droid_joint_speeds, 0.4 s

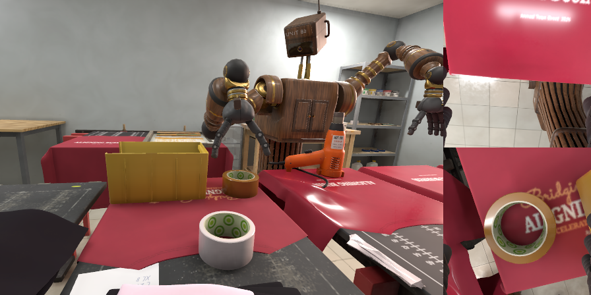R joints 34 53 97 -124 111 -68, 567 -509 117, 30 2 -95, -24 -97 -10, 126, tips 0 -75 145, 23 74 147, 0 74 147, -23 74 147. L joints -10 141 120 -47 57 -68, 436 370 171, 0 0 -100, 0 -100 0, 126, tips 0 76 145, 23 -74 147, 0 -74 147, -23 -74 147. Torso joints 688. Camera 1131 -702 247, -95 23 -20, 23 97 5

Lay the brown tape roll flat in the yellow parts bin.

[-0.04, -0.16, -0.08, -0.23, 0.04, -0.10, 0.00, 0.000, 0.009, 0.002, 0.000, -0.006, 0.001, 0.000, -0.006, 0.001, 0.000, -0.006, 0.001, 0.00, 0.00, 0.00, 0.00, 0.00, 0.00, 0.00, 0.000, 0.000, 0.000, 0.000, 0.000, 0.000, 0.000, 0.000, 0.000, 0.000, 0.000, 0.000, 0.000]
